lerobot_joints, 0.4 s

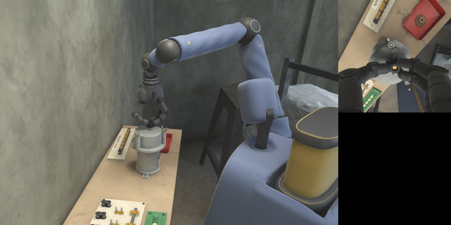R joints 152 10 -102 108 -67 57 -61, 492 136 214, 0 -1 -100, -27 -96 1, 14, tips 0 -20 158, 15 14 160, -15 18 161. Torso joints 301. Base. Camera -308 811 695, 66 -65 -38, -69 -72 4
{"j1.pos": 151.6, "j2.pos": 9.9, "j3.pos": -102.4, "j4.pos": 108.1, "j5.pos": -66.6, "j6.pos": 56.6, "j7.pos": -60.8, "grip.pos": 9, "thumb_x.pos": 0.0, "thumb_y.pos": -20.4, "thumb_z.pos": 158.2, "index_x.pos": 15.2, "index_y.pos": 14.3, "index_z.pos": 160.4, "middle_x.pos": -15.2, "middle_y.pos": 18.1, "middle_z.pos": 160.6, "t1.pos": 301.2, "forward.pos": 0.0, "left.pos": 0.0, "turn_left.pos": 0.0}

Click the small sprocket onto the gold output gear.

{"j1.pos": 151.1, "j2.pos": 10.0, "j3.pos": -102.3, "j4.pos": 108.6, "j5.pos": -66.3, "j6.pos": 56.0, "j7.pos": -60.3, "grip.pos": 0, "thumb_x.pos": 0.0, "thumb_y.pos": -0.5, "thumb_z.pos": 147.5, "index_x.pos": 15.2, "index_y.pos": -3.9, "index_z.pos": 148.8, "middle_x.pos": -15.2, "middle_y.pos": -1.0, "middle_z.pos": 148.9, "t1.pos": 301.1, "forward.pos": 0.0, "left.pos": 0.0, "turn_left.pos": 0.0}
